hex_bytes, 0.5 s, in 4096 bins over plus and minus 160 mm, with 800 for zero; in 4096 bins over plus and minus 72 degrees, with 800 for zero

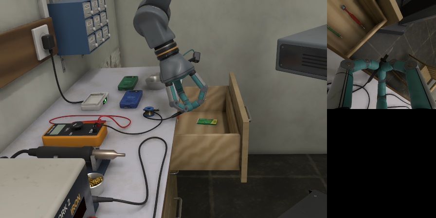R 54 341 785, 35 92 -18, 21 -27 -94, 3, tips 0 -15 132, 6 4 131, -5 4 131. Camera 552, -3 39 92, 100 7 0

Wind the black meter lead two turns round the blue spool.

9595DA81290A7F7654FFF800800800800800800800800800
